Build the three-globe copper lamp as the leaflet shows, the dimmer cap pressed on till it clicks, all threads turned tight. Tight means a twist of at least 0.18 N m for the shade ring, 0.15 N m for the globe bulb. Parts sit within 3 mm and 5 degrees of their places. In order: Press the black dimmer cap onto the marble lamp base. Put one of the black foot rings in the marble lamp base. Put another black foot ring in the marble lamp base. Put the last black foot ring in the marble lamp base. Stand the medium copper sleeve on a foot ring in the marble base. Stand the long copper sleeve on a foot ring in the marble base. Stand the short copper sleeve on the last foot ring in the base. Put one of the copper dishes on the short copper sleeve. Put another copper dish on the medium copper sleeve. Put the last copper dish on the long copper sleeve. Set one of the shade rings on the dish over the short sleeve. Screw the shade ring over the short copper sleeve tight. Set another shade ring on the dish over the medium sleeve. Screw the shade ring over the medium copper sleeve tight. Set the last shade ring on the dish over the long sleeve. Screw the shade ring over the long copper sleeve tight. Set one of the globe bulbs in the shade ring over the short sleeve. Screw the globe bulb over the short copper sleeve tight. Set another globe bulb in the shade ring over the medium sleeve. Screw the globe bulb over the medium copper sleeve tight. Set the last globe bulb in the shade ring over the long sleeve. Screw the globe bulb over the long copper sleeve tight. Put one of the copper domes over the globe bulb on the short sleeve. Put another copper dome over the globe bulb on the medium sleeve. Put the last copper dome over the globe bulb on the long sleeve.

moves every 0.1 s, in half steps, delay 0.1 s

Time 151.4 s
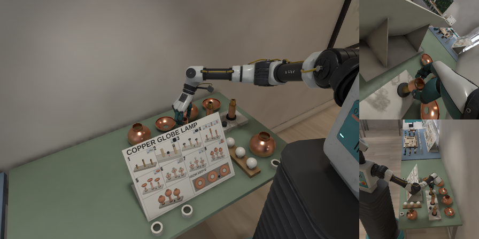C539 R498678466499600500436500423031t515524624i524570625m506570625r490543556l478541551e581611452

hold
hold
hold
R500506497
R500518497
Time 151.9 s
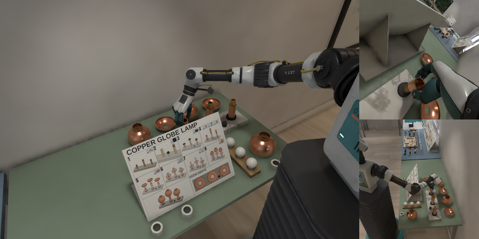C539 R498679466499600500436500423031t515524624i524570625m506570625r490543556l478541551e581612451

R502538496
R500552497
R500556497
R500548497t500511498i499496499
R500532497t500512497i499495499
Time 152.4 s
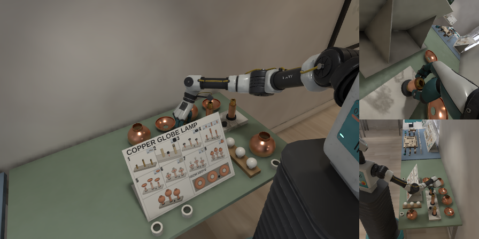C539 R498691466499600500436499423031t515524624i524570625m506569625r490543556l478541551e576618446

R502518496t500513497m500494498
R500506497
hold
hold
R502498496500500500500
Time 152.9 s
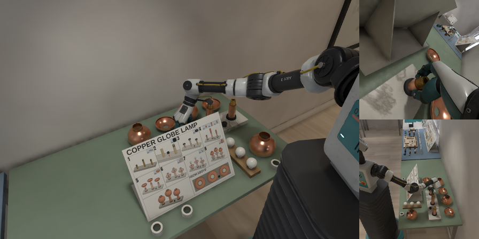C539 R498695466499600500436499423030t515524624i524570625m506569625r490543556l478541551e573620443

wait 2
Rt500506499i500498500m500497499
R500498497t501500500i500499500m500499500
Rt500498500i500502500m500502500
Rt500496500i500504500m500504500
Rt500496500i500505500m500505500
Ri500503500
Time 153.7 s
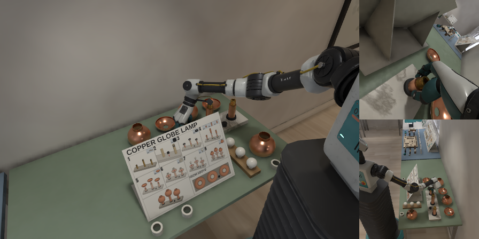C539 R498695466499600500436499423035t515521624i524572625m506571625r490543556l478541551e573620443

Ri500502500m500503500r500499504l501498502
Rt500499500l501498506
R503494498m501501500r501497504
Rr500499505
R502486496i499501500r500499505l500500502
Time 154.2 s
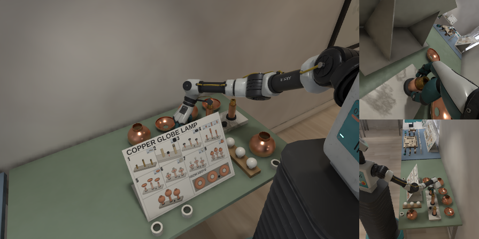C539 R498695466499600500436499423043t515518624i524575625m506576625r490541560l479539556e573620443

R502474496r500501503l500500502
R502452499r500500502
R502430499l500500502
R507418502505496496500t500505500i500490500m500495500
R515422506513492488500
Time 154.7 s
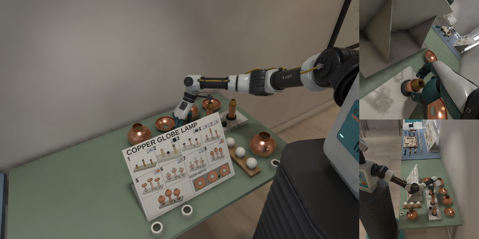C539 R498687466499600500436499423043t515518624i523576625m507576625r490540565l478539559e577617447

R529434518523488480500i500496500m500495500
R545442534530486477500t500504500i500498500m500495500
R550456537529486478500m500495500
R544470532522490483500t500504500m500497500
R526486518t500502500
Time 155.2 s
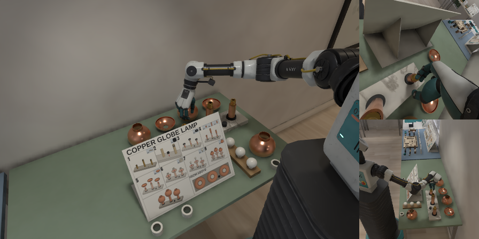C539 R506672473512597520445523420028t515524624i523567625m507568625r490540566l478539560e584606455

R513492508505500496500t500506499i500497499m500497499r500500499l501500498
R504494499502500499500t500502500i500499500m500499500r500500501l501500500
R500496497t500506499i500497500m500497500r500500499l500500499
Rt500499501i500501501m500501501r500500501l500500501
hold
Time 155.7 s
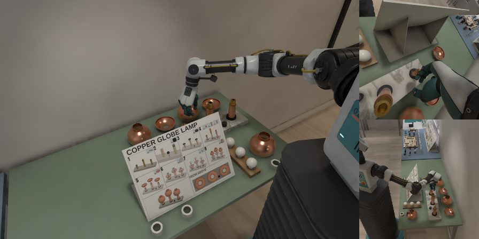C539 R509670476515596525448529420021t515529624i523565625m506565625r490540566l479539559e585603457

Rm500502500 B501500501
B506502507
B515506519
B526510532
B535513543
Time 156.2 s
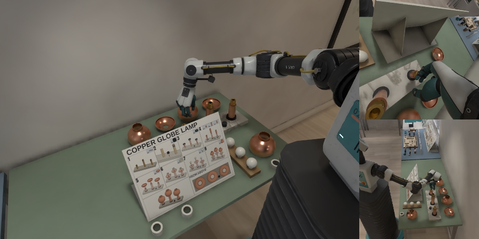C539 R504670473514596525450529419023t515528625i523566626m507566625r490540566l479539560e579604455

B541515549
B544517553
B542517552
B537515546
B529511536
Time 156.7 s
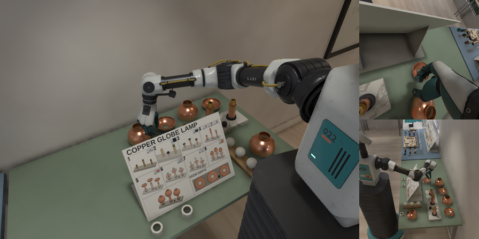C539 R460671441511596528465530411023t515528625i523566626m507566625r490540566l479539560e540604438

R512494502 B519507524
B508503511
hold
hold
hold
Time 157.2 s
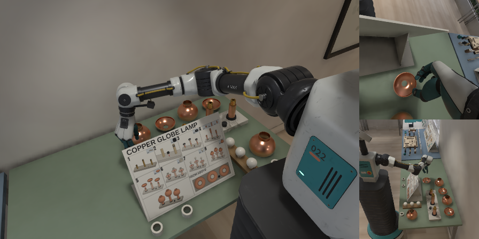C539 R445671426508596528472529409023t515528625i523566626m507566625r490540566l479539560e524603429

hold
hold
hold
hold
hold
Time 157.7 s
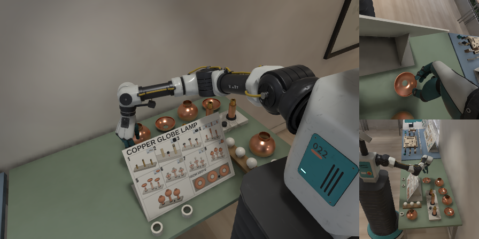C539 R445671426508596528472529409023t515528625i523566626m507566625r490540566l479539560e524604429

B500499500
B501493500
B502483500
B503474501
B503471501
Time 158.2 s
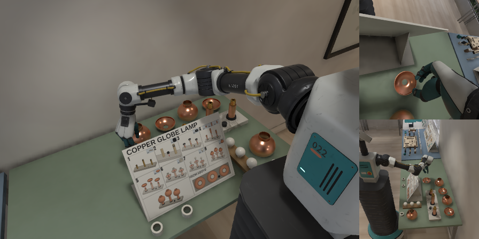C539 R445670428508595529472530409023t515528625i523566626m507566625r490540566l479539560e522604431

B503475500
B502486500
hold
hold
hold
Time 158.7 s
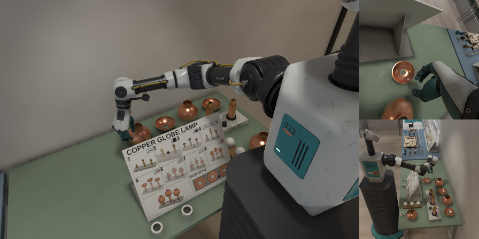C539 R438672439508596528472529409023t515528625i523566626m507566625r490540566l479539560e518603440

hold
hold
hold
hold
hold
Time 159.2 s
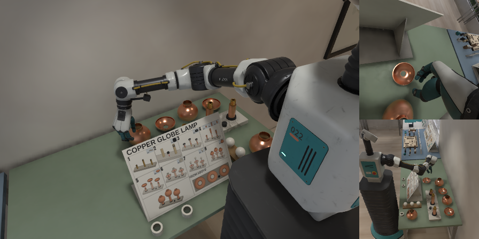C539 R439671438508596528472529409023t515528625i523566626m507566625r490540566l479539560e517604440

hold
hold
R509502507504498499500
R518512519507496497500
R536526538511492496500
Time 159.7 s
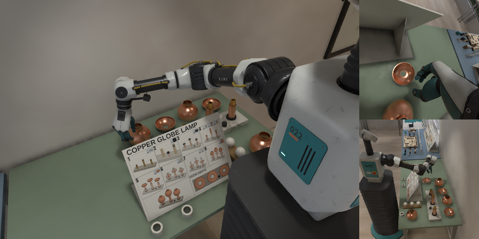C539 R440671438508595529472530409023t515528625i523566626m507566625r490540566l479539560e518604440

R550536554518486495500
R568548573522480496500
R581554583522476496500
R587556593522476496500
R586552596518478497500
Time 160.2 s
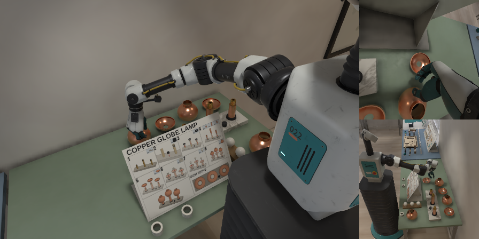C539 R452681453507590543485544411023t515528625i523566626m507566625r490540566l479539560e523598445

R578546592516484498500
R565538582515488499500
R549528561511492500500
R534518539506494500500
R518514519
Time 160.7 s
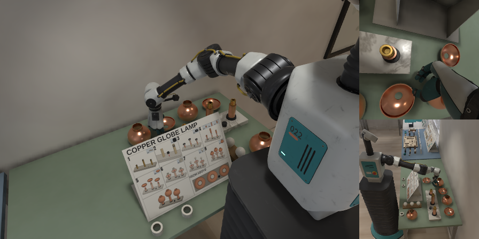C539 R469693475501583555498555417023t515528625i523566626m507566625r490540566l479539560e528593448

R508514503
R503510497
R500502496
hold
hold
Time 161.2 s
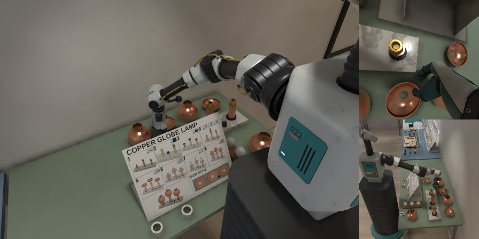C539 R471697478501583556499556417023t515528625i523566626m507566625r490540566l479539560e530598447

hold
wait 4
R498502501
R497514503503500501500
R498528507
R501534513
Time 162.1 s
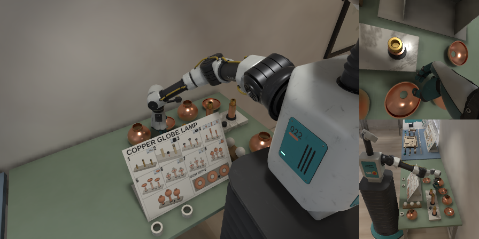C539 R471698478501583556498556417023t515528625i523566626m507566625r490540566l479539560e530602446

R502532512
R503526507t500507500i500494500m500495500
R501514502
R502504499t500507499i500494499m500495500
Rt500506499i500494499m500495500
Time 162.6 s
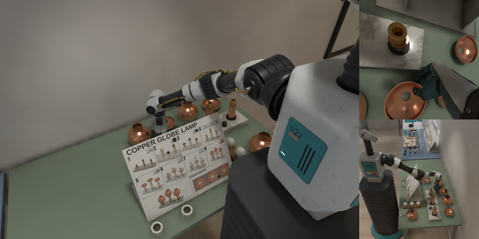C539 R470706481501583556498557418014t515533625i523561626m507563625r490540566l479539560e528614439

R503496497t500505500i500495500m500495500
Rm500495500
R501496497500500500500t500504500i500496500m500495500
Rt500505500i500495500m500495500
Rt500502500i500498500m500499500
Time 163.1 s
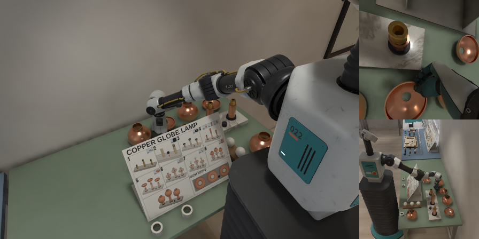C539 R471706481501582557498557418001t515539625i523555626m507555625r490540566l479539560e528614438

Rt500507498i499498499m499498499r500500499l500500499
Rt501512495i499496497m499496497r500500497l500500497
Rt501514494i499494497m499495496l501500497
R502490495t501512495m500495497r500500497
R502476495t501511496r500500497l501501498
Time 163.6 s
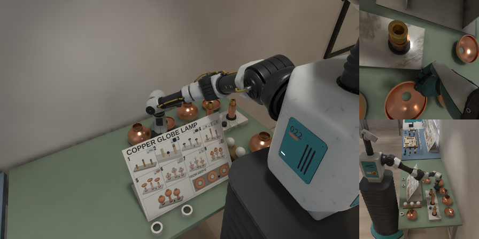C539 R470706481501582557498557418000t515541624i524554625m506554625r490540564l479539557e527614438

R499454496500504500500l501500498
R492428495500508500500r500500497l500500498
R475408484500522500500r500500497l500500498
R453396471500540500500
R432394455500556500500r500501497l500501498
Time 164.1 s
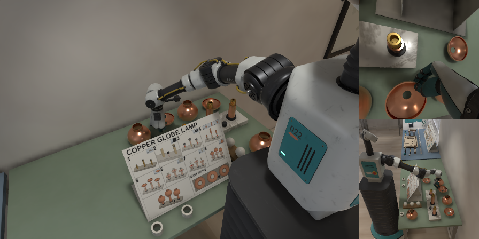C539 R469695480504583556493557418000t515541624i524554625m506555625r490540560l479540554e529601445

R421398444500562500500
R424406441500560500500
R434418444500552500500r499501499l500501499
R453436454502540499500
R470454466502526499500
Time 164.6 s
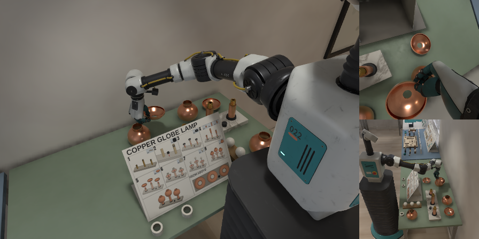C539 R452672468529583548456556430000t515542624i524554625m506554625r490541557l478541552e520597444

R487474482502514499500r500502499
R496486491
hold
hold
hold
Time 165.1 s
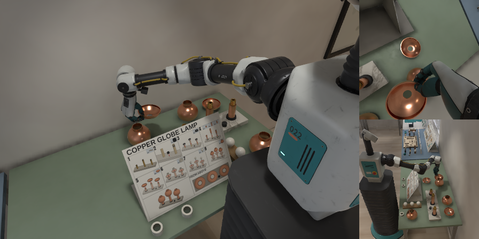C539 R447667464535582544448557436000t515542624i524554625m506554625r490543556l478542551e517600441

hold
hold
R506498498
hold
Rt502510496i498493497l500500499
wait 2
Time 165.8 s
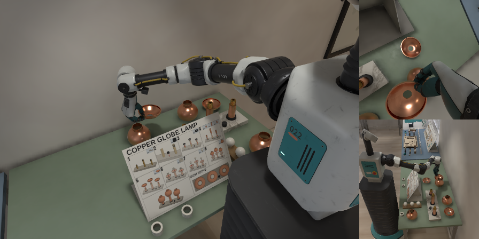C539 R448667464535582544448557436000t515541624i524554625m506554625r490543556l478542551e518600442

B499504500
B498515500
B496527500
B495531500
B496526500
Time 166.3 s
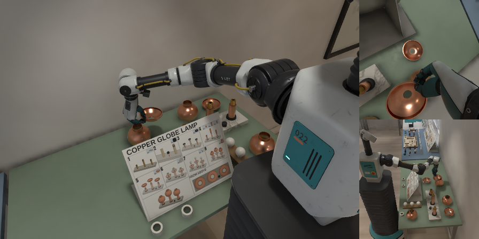C539 R451668458536582544448557436000t515541624i524553625m506554625r490543556l478542551e521599437

B499514498
B502508488
B505510471
B509518454
B512523443
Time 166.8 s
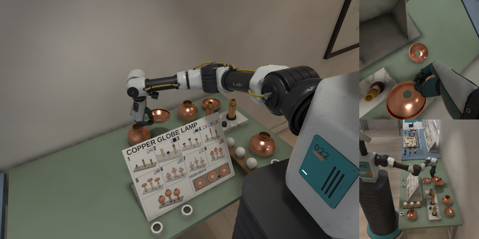C539 R461668458538583542445556439000t515541624i524553625m506554625r490543556l478542551e528600430

B512526439
B511525441
B509520453
B506513469
hold
